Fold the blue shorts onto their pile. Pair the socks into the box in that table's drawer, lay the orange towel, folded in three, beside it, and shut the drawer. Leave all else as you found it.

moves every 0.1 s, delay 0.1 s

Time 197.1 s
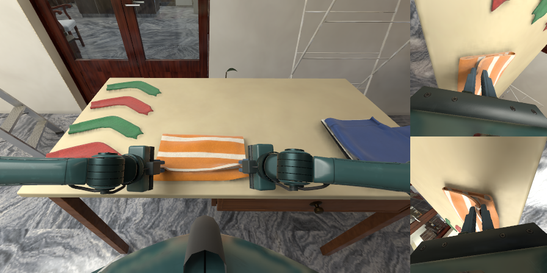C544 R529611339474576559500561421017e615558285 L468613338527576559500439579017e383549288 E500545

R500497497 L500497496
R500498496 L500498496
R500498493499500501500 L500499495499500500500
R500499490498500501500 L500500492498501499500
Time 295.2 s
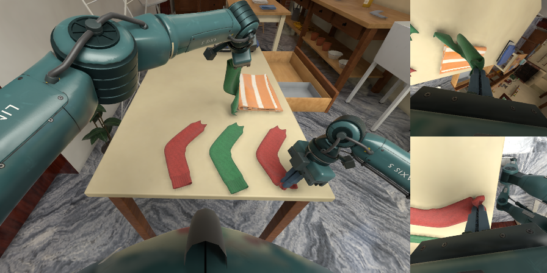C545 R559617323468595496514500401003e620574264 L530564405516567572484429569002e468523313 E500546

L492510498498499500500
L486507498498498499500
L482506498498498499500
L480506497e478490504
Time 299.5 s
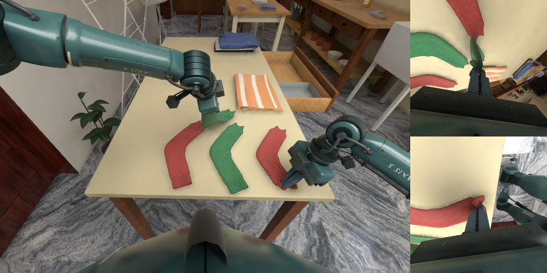C545 R559617323468595496514500401003e620574264 L508584370521580557483446582002e431513313 E500546

L504508484
L503508484498501500500
L504509485
L504509486
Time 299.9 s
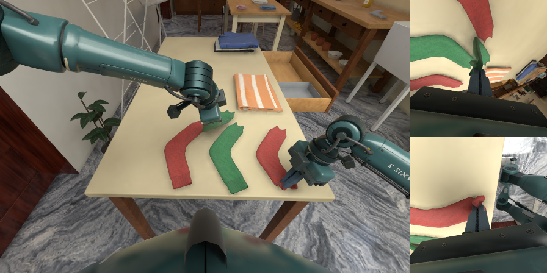C545 R559617323468595496514500401003e620574264 L510587363522581555483448584002e430514314 E500546

L504509485499500499500
L504509485
L504509485498501500500
L505509485
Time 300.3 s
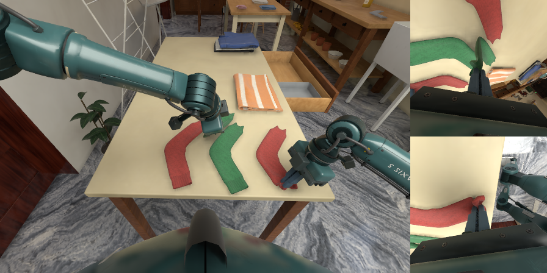C545 R559617323468595496514500401003e620574264 L511590358523581554483448584002e431515314 E500546

L506510486
L506511486499500500500
L505511486
L506510486499500499500e506501501
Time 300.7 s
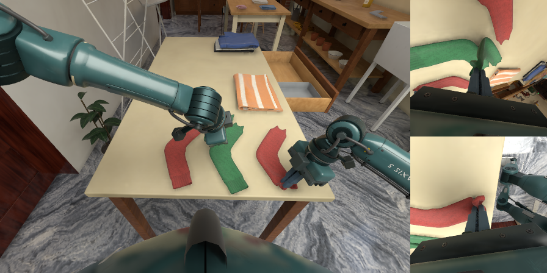C545 R559617323468595496514500401003e620574264 L513595351523582552484450585002e433518315 E500546

L506510486e507501501
L506510487499501500500e506505502
L506510487
L507510486499500500500
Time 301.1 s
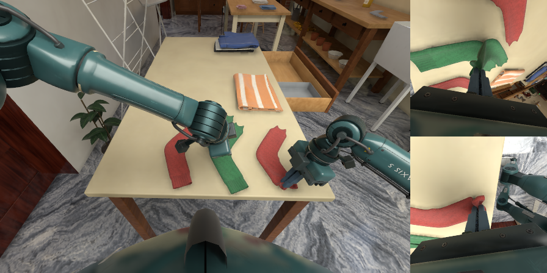C545 R559617323468595496514500401003e620574264 L516599345524582551484451586002e436519316 E500546

L507510486499500500500
L507510487
L507510487499500500500
L508510487498500500500
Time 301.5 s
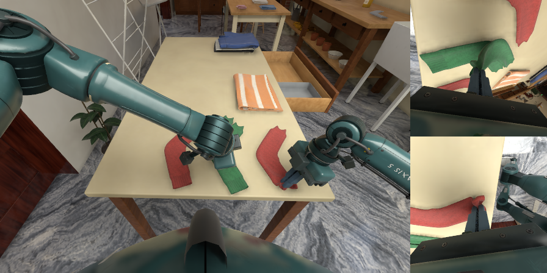C545 R559617323468595496514500401003e620574264 L519603339524583551484452586002e440522317 E500546

L509509487
L508509488499500499500
L506507490
L505506492499500500500
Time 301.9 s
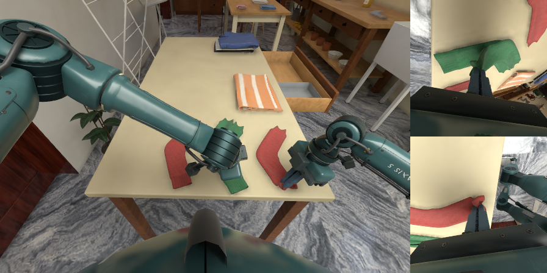C545 R559617323468595496514500401003e620574264 L522607333524584549484453587002e443526317 E500546

hold
hold
hold
hold
hold
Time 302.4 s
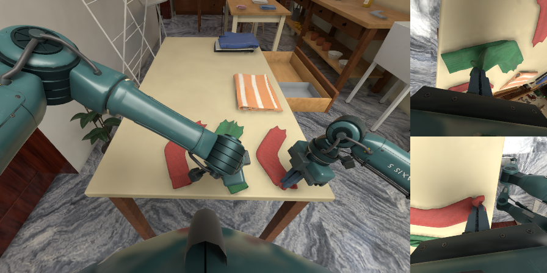C545 R559617323468595496514500401003e620574264 L523608332524584549484454587002e444526317 E500546

L501503499498500499500
L501505497496500499500
L502507496494500499500
L503509495493500499500e501502500
L504510494492500498500
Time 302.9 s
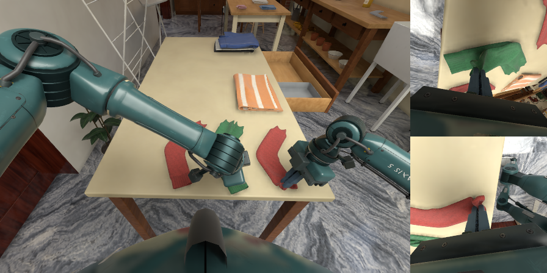C545 R559617323468595496514500401003e620574264 L524610331525587543483460590002e444527317 E500546

L503509494493500498500
L502508495494500499500
L502506496495500499500
L502503498
